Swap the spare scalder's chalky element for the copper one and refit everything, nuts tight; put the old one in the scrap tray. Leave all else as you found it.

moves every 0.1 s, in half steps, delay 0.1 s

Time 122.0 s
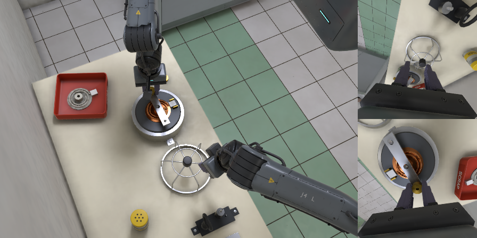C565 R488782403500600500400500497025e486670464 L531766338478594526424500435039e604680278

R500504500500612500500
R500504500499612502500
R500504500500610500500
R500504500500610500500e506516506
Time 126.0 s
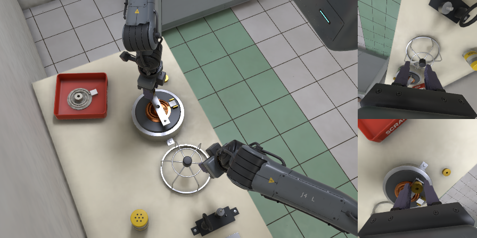C565 R488782404500600500522500598035e486673466 L531766338478594526424500435039e604680278

R498498499500390500500
R500500500500390500500
R500500500500392500500
R500500500500392500500e497480486
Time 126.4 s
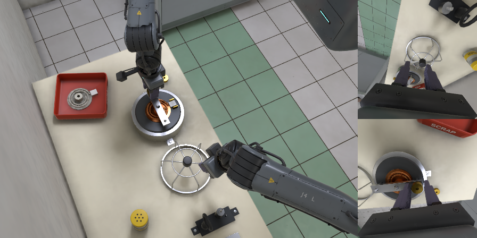C565 R488782404500600500442500582035e485666461 L531766338478594526424500435039e604680278

R500500500500392500500e499494497
R500500500500390500500e499496497
R500500500500390500500e499498497
R501500498500390500500e501502503
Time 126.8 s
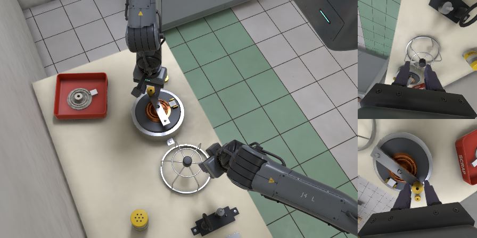C565 R488782404500600500401500512035e484664459 L531766338478594526424500435039e604680278

R500500500500392500500e500500500
R499500502500392500500e500500504
R500500500500392500500
R500500500500394500500
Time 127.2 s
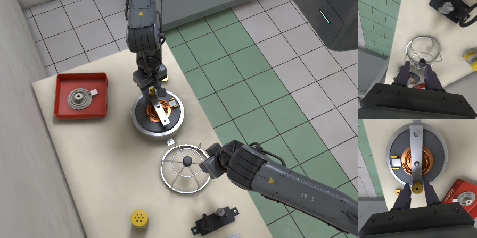C565 R488782404500600500425500434035e484664459 L531766338478594526424500435039e604680278

R499500497500412500500
R500500500501432498500
R502500501500440500500e500472474
R500500500500450500500e503452453
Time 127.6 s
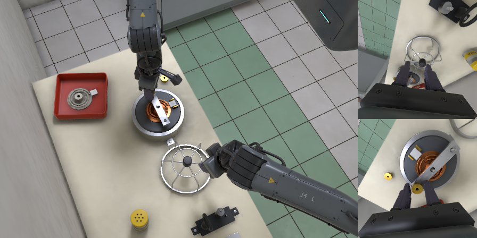C565 R488782404500600500483500402035e484659455 L531766338478594526424500435039e604680278

R500498500500474500500
R498498499
hold
R500500500500500500465
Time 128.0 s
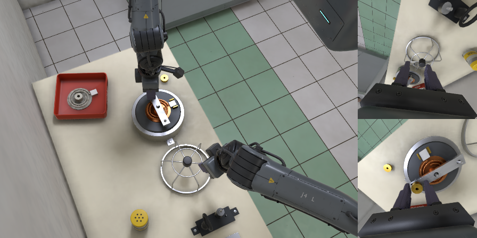C565 R488782404500600500506500400035e484653449 L531766338478594526424500435039e604680278

hold
hold
hold
hold
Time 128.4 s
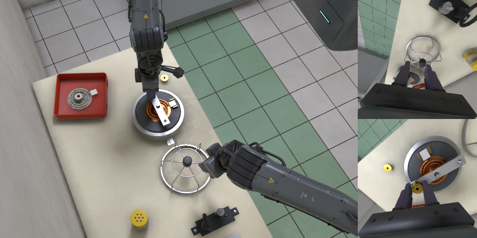C565 R488782404500600500506500400026e484653449 L531766338478594526424500435039e604680278

hold
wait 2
R500500500500546500500
R500500500500594500500e496540540
R500500500500608500500e499558556
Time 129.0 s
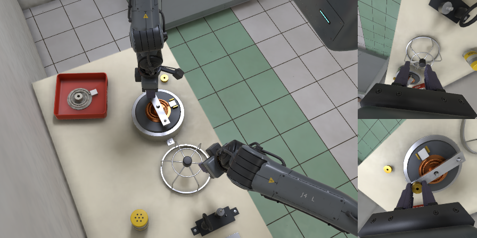C565 R488782404500600500491500400025e484654450 L531766338478594526424500435039e604680278

R500500500500608500500e503556551
R500500500500608500500
R500500500500610500500
R500500500500610500500
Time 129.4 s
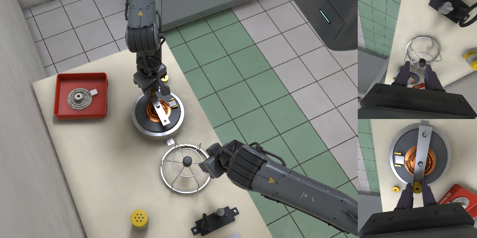C565 R488782404500600500421500439025e484665460 L531766338478594526424500435039e604680278

R500500500500608500500
R500500500500608500500
R500500500500610500500
R500500500500610500500
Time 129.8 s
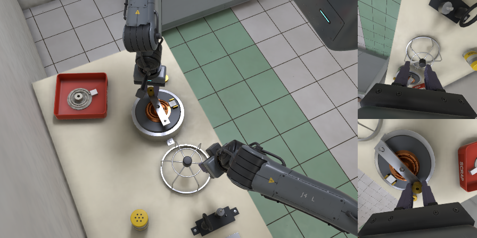C565 R488782404500600500402500518025e486672465 L531766338478594526424500435039e604680278

R500500500500608500500
R500500500500608500500e507522511
R500500500500610500500e505512508
R500500500500610500500
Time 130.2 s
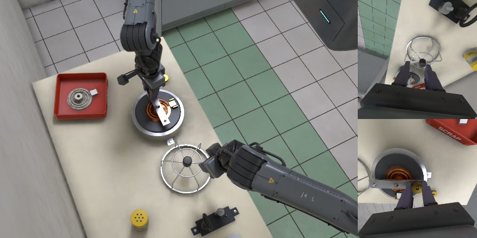C565 R488782404500600500448500585025e488678468 L531766338478594526424500435039e604680278

R500500500500608500500
R500500500500610500500
R500500500500610500500
R500500500500608500500e510520506
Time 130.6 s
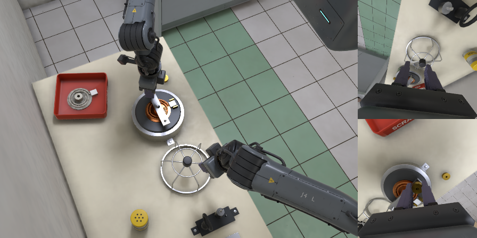C565 R488782404500600500529500596025e490683470 L531766338478594526424500435039e604680278

R500500500500608500500
R500500500500610500500
R500500500500610500500
R500500500500608500500e503504499
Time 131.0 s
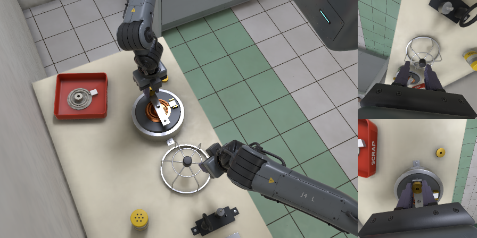C565 R488782404500600500591500542025e493688472 L531766338478594526424500435039e604680278

R500500500500608500500
R500500500500610500500e501504498
R500500500500610500500e495494497
R500500500500608500500
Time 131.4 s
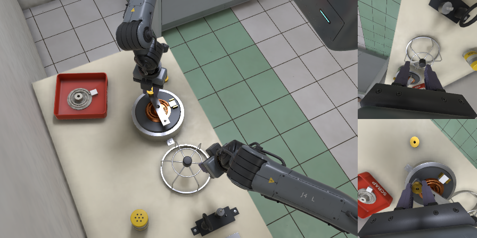C565 R488782404500600500592500461025e494690473 L531766338478594526424500435039e604680278

R500500500500610500500e508512502
R500500500500610500500
R500500500500602500510
R500500500500562500500
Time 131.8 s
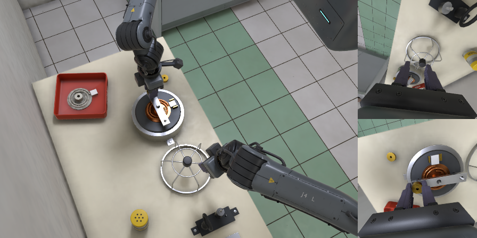C565 R488782404500600500533500406025e495692473 L531766338478594526424500435039e604680278

R500500500500520500500
hold
R500500500500492500500
R500500500500454500500
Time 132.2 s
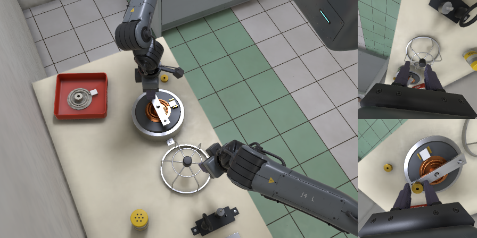C565 R488783404500600500506500400035e496693473 L531766338478594526424500435039e604680278

R500500500500412500500e484476495
R500500500500394500500e473458490
R498500499500392500500
R499500502500392500500
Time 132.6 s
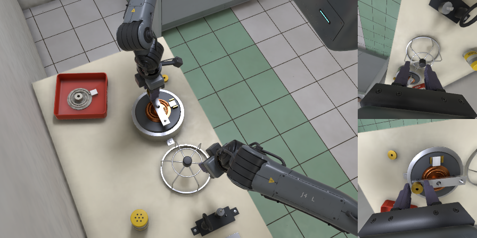C565 R488783403500600500558500418035e493688472 L531766338478594526424500435039e604680278

R502500501500390500500e486472492
R500500500500390500500
R499498497500392500500
R500500500500392500500
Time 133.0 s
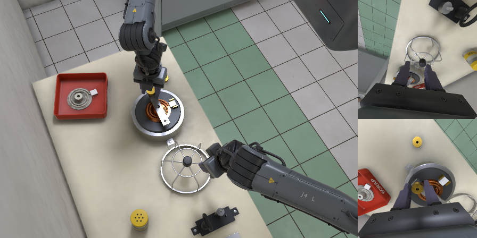C565 R488783404500600500599500488035e490682470 L531766338478594526424500435039e604680278

R500500500500390500500 L500500500
R500500500500390500500
R500498500500390500500
R500498500500392500500
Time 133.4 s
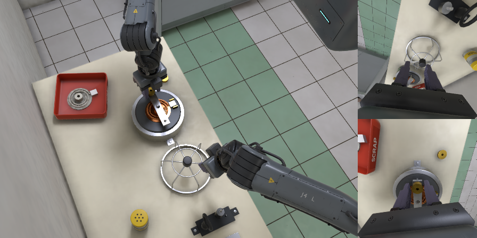C565 R488783404500600500575500566035e488677468 L531766338478594526424500435039e604680278

R500500500500392500500
R500500500500390500500
R500500500500390500500e491468480
R501500498500392500500
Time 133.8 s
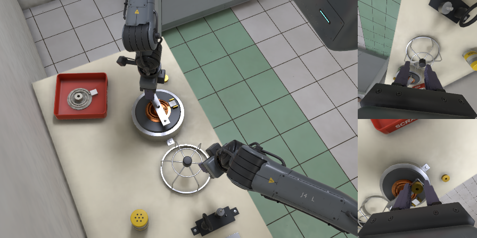C565 R487783404500600500501500600035e486672465 L531766338478594526424500435039e604680278

R500500500500392500500
R500500500500392500500
R500500500500392500500
R500500500500390500500e497486489
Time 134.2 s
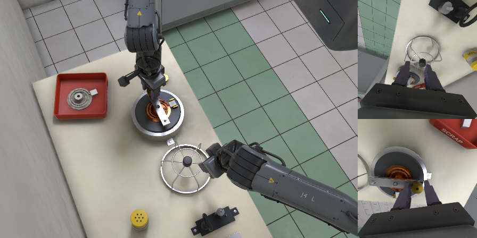C565 R488783404500600500427500568035e485666460 L531766338478594526424500435039e604680278

R502500501500390500500e499496502
R500500500500390500500e500498504
R498500499500392500500e500500500
R500500500500392500500e500500500
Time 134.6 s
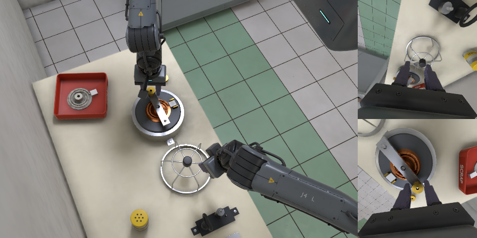C565 R488783404500600500400500491035e484664459 L531766338478594526424500435039e604680278

R502500501500390500500e500500500
R500500500500390500500
R500500500500394500500
R498498499500412500500
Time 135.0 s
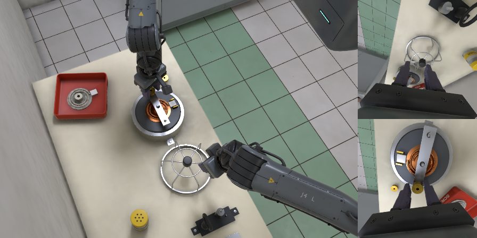C565 R488783404500600500440500420035e484663458 L531766338478594526424500435039e604680278

R500500500500430500500
R501500498500436500500e501468468
R500500500501452498500e503458453
R497498501500478500500
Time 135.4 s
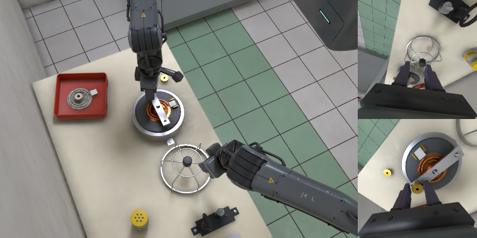C565 R488783404500600500496500400035e484657453 L531766338478594526424500435039e604680278

hold
hold
R501500498500502500465
hold
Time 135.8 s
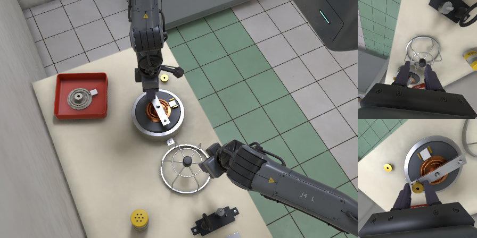C565 R488782404500600500506500400035e484653449 L531766338478594526424500435039e604680278

hold
hold
hold
hold
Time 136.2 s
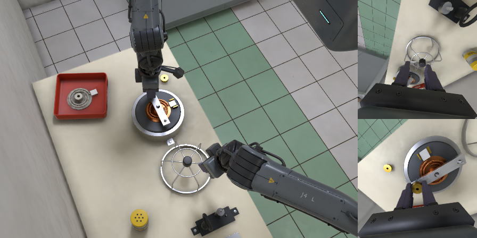C565 R488782404500600500505500400025e484653449 L531766338478594526424500435039e604680278

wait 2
R500500500500546500500
R500500500500592500500e497538543
R500500500500608500500e500556554
R500500500500608500500e503554549
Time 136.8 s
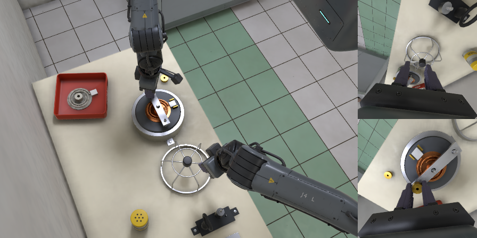C565 R488782404500600500471500404025e484657453 L531766338478594526424500435039e604680278

R500500500498608499500
R500500500498610499500
R500500500500610500500
R500500500500608500500
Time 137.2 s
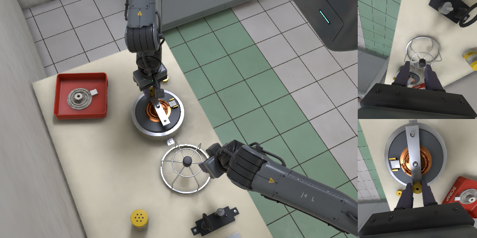C565 R488783403500600500410500457025e485667462 L531766338478594526424500435039e604680278

R500500500500608500500
R500500500500610500500
R500500500500610500500
R500500500500608500500
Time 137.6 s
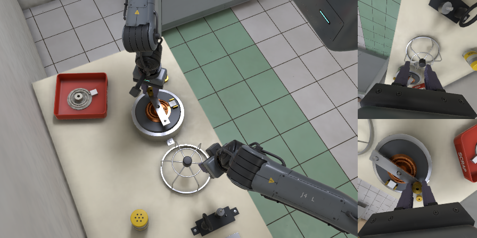C565 R488783403500600500408500539025e487674466 L531766338478594526424500435039e604680278

R500500500500608500500e509522512
R502500501500610500500e506512509
R502500501500610500500
R500500500500608500500
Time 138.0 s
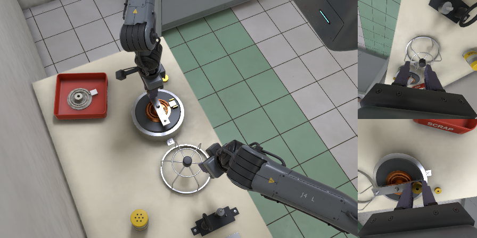C565 R487783404500600500467500594025e488679469 L531766338478594526424500435039e604680278

R500500500500608500500
R500500500500610500500
R500500500500610500500e510520506
R500500500500610500500
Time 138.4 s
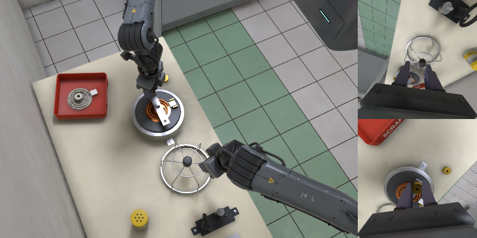C565 R488783404500600500548500588025e491685471 L531766338478594526424500435039e604680278

R500500500500608500500
R500500500500608500500
R500500500500610500500e503506499
R500500500500610500500
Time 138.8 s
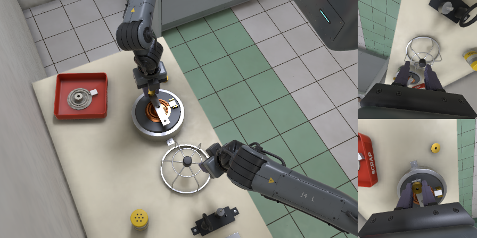C565 R488783404500600500597500523025e494689472 L531766338478594526424500435039e604680278

R500500500500610500500e501504498
R500500500500608500500e495494497
R500500500500608500500
R498500499500610500500e508512502
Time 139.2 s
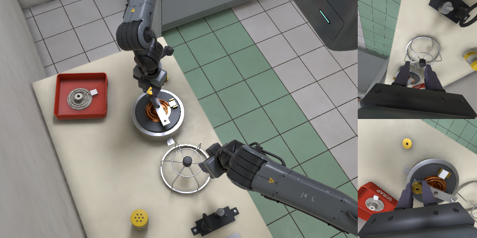C565 R488783404500600500582500443025e494689472 L531766338478594526424500435039e604680278

R498500499500610500500
R498500499500602500510
R498500499500562500500
R498500499500522500500
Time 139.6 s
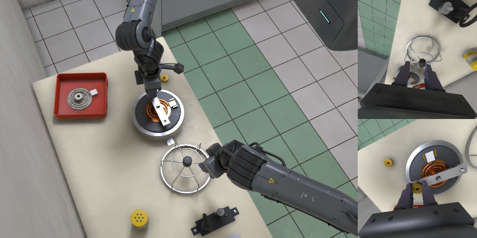C565 R488783404500600500515500401025e496693473 L531766338478594526424500435039e604680278

hold
hold
R500500500
R502500501500492500500
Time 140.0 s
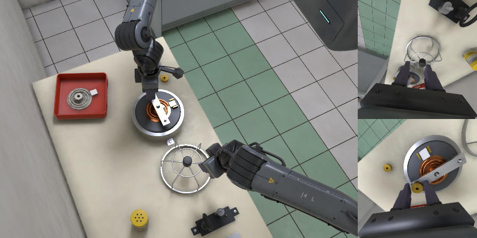C565 R487783404500600500505500400035e497694473 L531766338478594526424500435039e604680278

R502500501500452500500
R500500500500412500500
R500500500500394500500e484474492
R500500500500390500500
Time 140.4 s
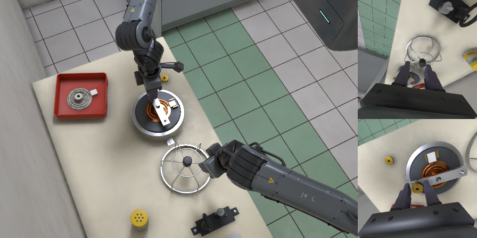C565 R488783404500600500539500408035e495692473 L531766338478594526424500435039e604680278

R499500502500390500500
R500500500500392500500
R500500500500392500500
R500500500500390500500e486474489
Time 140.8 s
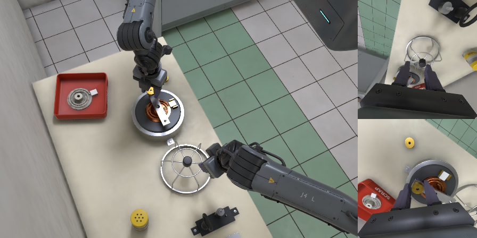C565 R488783404500600500595500467035e492687472 L531766338478594526424500435039e604680278

R500500500500390500500
R501498498500392500500
R501500498500392500500
R500500500500390500500e487470487
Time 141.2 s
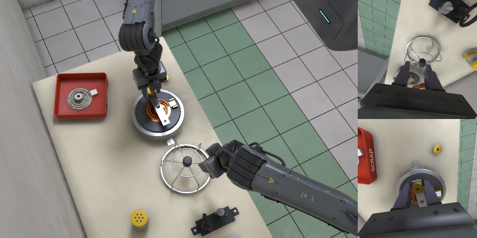C565 R488783404500600500587500548035e490681470 L531766338478594526424500435039e604680278

R500500500500390500500
R500500500500392500500
R502500501500392500500
R500498500500390500500
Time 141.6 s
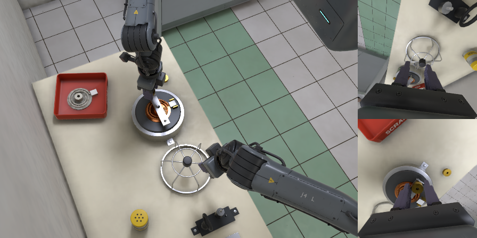C565 R488783404500600500522500597035e487675467 L531766338478594526424500435039e604680278

R500500500500390500500e491470480
R500500500500392500500
R500500500500392500500
R500500500500390500500e494468480
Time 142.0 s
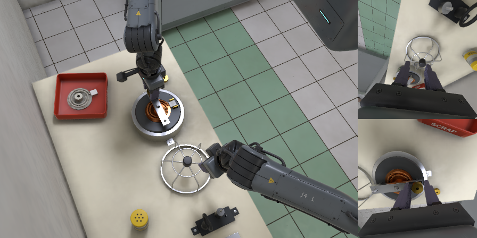C565 R488783404500600500443500582035e485669463 L531766338478594526424500435039e604680278

R498500499498390499500
R498498499500392500500e497484489
R500500500500392500500e501504503
R502500501500390500500e500502500
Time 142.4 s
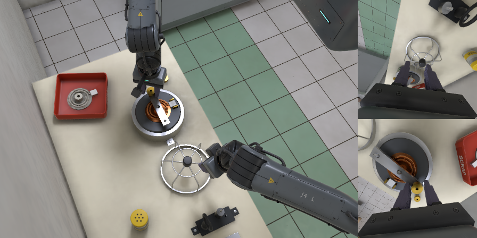C565 R487783404500600500401500512035e484664459 L531766338478594526424500435039e604680278

R500500500500390500500e499496497
R501500498500392500500e501502503
R502500501500392500500
R499500502500394500500
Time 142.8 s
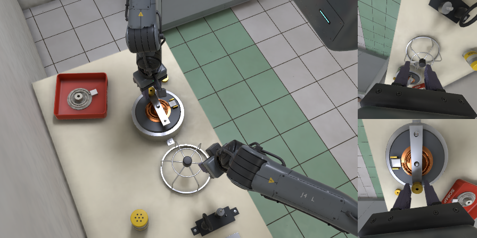C565 R488783403500600500425500434035e484664459 L531766338478594526424500435039e604680278

R498498499500414500500
R500500500500436500500
R500500500500444500500
R501500498500450500500e502456454
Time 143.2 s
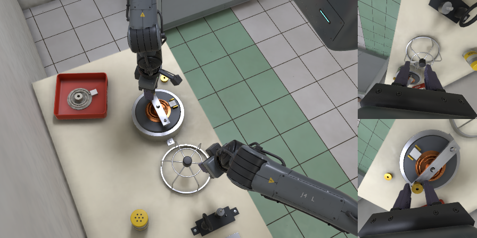C565 R488783404500600500481500402035e484660455 L531766338478594526424500435039e604680278

R500500500501470498500e503458453
R497498501500490500500
hold
R502500501500500500465
